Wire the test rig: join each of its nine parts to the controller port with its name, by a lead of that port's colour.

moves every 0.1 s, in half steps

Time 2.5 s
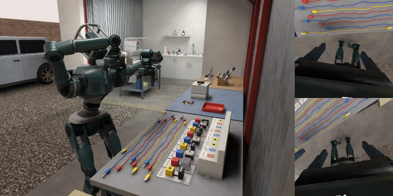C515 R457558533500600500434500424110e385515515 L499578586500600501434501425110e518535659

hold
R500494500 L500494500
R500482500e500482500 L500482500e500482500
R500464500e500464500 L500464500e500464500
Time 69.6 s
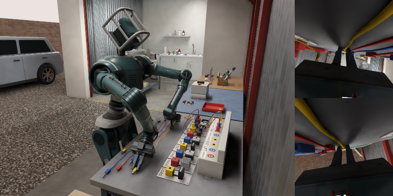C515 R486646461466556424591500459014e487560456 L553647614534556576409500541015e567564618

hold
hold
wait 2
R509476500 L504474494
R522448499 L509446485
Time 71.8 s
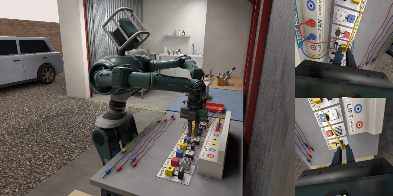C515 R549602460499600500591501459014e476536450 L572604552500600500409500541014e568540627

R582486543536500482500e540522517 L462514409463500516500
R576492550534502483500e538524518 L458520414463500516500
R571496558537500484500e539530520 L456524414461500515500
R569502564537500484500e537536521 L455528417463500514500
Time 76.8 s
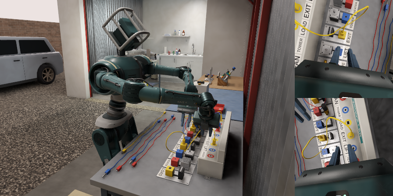C515 R569610481518591539591499459024e485549454 L554621532483590460409501541024e568558628

R423492508467500514500e466450482 L498486590536500487500e502448523
R425496509468500516500e476452491 L497488589536500487500
R423500510466500517500 L497490589537500486500
R424504511465500515500 L500494590537500484500
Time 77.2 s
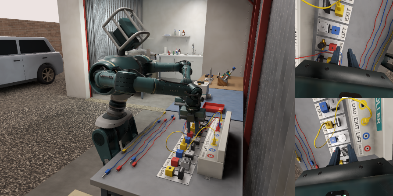C515 R552609483507599515591500459024e479539451 L554618551493598484409500541024e568548633

R426506511467500514500 L499496588535500485500
R426510511468500516500 L499500588536500487500
R425516513466500517500e508474509 L500504590537500486500
R428520514465500515500e520478515 L500506590537500484500
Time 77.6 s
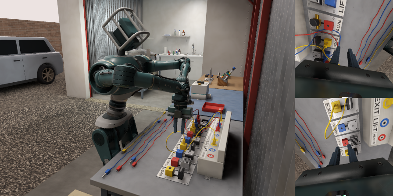C515 R537611485496599490591499459024e479534452 L554618570504599510409500541024e568544636

R429522513467500514500e526484519 L499508588535498485500
R429526512468500516500 L501510587535498485500
R429528513466500517500 L501514587536500487500e499492498
R429532513466500517500 L501518587536500487500
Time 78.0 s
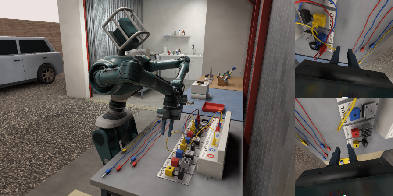C515 R521616488485593466591500459024e485532456 L554620588516593534409500541024e567542637

R434532514467500514500 L500520585536500487500
R431534513467500514500 L498522586536500487500
R433536512467500514500 L496524585535500485500
R433540512465500515500 L492530586535500485500
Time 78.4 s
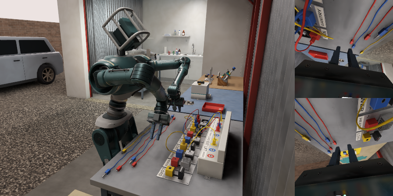C515 R509622491477582448591500459024e497536465 L555624604524581553409500541024e568544636

R435542511467500514500 L487536584535500485500
R432546508471500513500e548556551 L477544578529500487500
R431550506478502510500 L469550568520500491500
R441548504487502506500 L466548552512500497500
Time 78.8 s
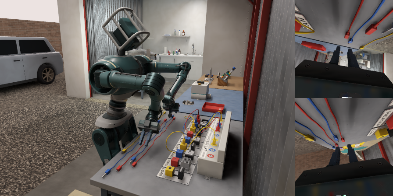C515 R495631493470565430591499460024e508549475 L551632622532564570409500541024e568554634

R458538503495500504500 L471538534e497532493
R477524502 L483522516
R489510500
R496504500
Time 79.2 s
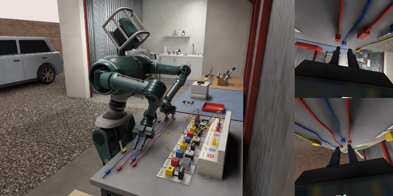C515 R487638494468562428591500459024e508555477 L546639628532562572409500541024e568558633

hold
hold
hold
R495506489500500500497 L506504513500500500496
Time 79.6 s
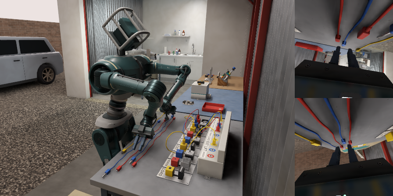C515 R486639494468562428591500459024e508555477 L546639628532562572409500541024e568558633

R489512474 L511512526
R485522465 L515522535
R485530465500502500500e477520473 L516528537e490514537
R488532473e474532470 L513530529e487524541
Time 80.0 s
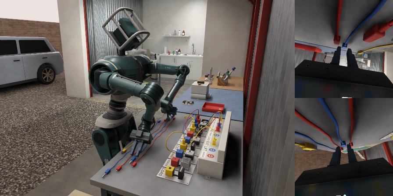C515 R483644487467562428591500458021e505557473 L550644636532562572409500541020e566559640

R491526480e480528480 L509526520e485528535
R496514491e492514492 L504514509e491516519
L502504504e496506506
hold
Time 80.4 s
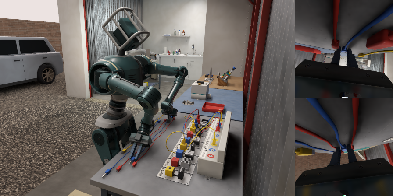C515 R482647485467562428591500459021e502561470 L551647637532562572409500541020e565562644

R502500499500500500479 L500500500500500500480
hold
R500500500
hold
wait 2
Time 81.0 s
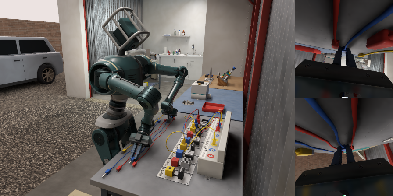C515 R482647485467562428591500459014e502561470 L550647637532562572409500541014e565562645

R508478499 L506474493
R519454498 L512446484499500498500
R535434496504502494500 L522424471493498499500
R547426493509506490500 L530418459487494499500
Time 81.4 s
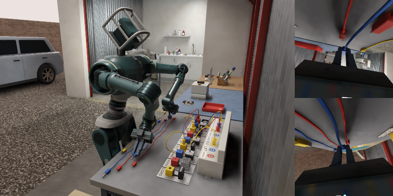C515 R486638484468563429591499458014e501553468 L553637634532563571409501541014e565556647

R555428487515510485500 L537420445476490500500
R559438485520512480500 L538430437468488501500
R563446483521514478500 L540440432463488501500
R564452483523516477500 L541450430463486501500e488458523
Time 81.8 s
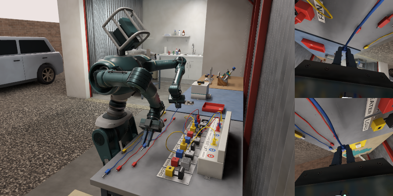C515 R497626482471574439587494451014e491538459 L560623623527575560406507533014e562544654

R565460480523514477500 L541456430465486500500
R567462479522514475500 L543458429463486501500
R567464479522514475500 L542462427462486499500
R570466480522516475500e454482479 L541466425462486499500
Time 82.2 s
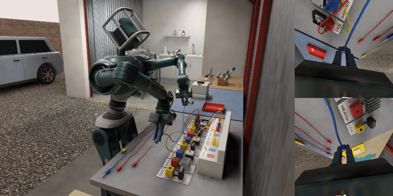C515 R511617478480587455579488440014e478532452 L568614608521589541403513520014e561539657

R569470478523514477500e462492484 L538468422463486501500
R570472480523514477500e468496486 L535470419463486501500
R572472479524514474500e473500488 L530472415462486499500
R573470481524516474500 L523476413462486499500
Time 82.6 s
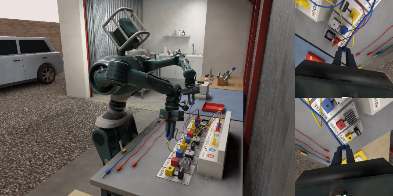C515 R528610472494596474569485429014e472531449 L577606588517598514401516504014e561537654

R571472482523516477500 L514480413461488500500
R573474483523514477500 L506484410461486500500
R573474488522514475500 L496490410463486501500e509506481
R574474489524514474500 L484496409463486501500e510508474
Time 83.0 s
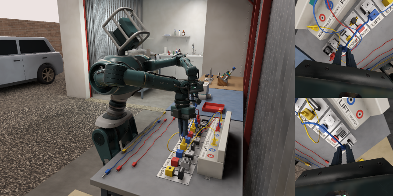C515 R543604469509599491558487419014e470533448 L578603569516598489402515489014e563538650

R574474494522514475500 L473504414463486501500e509514481
R574476498523514477500 L466508417462488499500e509520481
R575480506523514477500 L460514419462488499500e510528483
R576484515524516474500 L455522422463486501500e510534474
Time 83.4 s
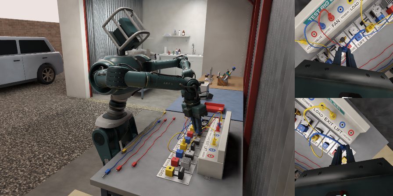C515 R557599468524597504548491413014e473535449 L572604553518593467403511478014e565542645

R577494525522516475500 L452532421463486501500e512542467
R574508533523514477500 L451542423465488500500
R559540531516510482500 L458558433472490501500
R542568521510508489500 L469574448481492502500
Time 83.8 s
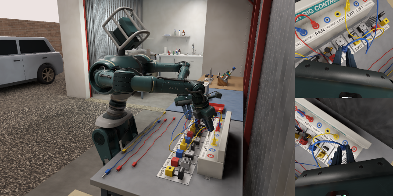C515 R574601474542589516537499407014e479540451 L560613535521581446406502466014e567553637

R522570510506504493500 L482574469
R506554504e511520504 L495560489
R498532501 L500536500499500498500
hold
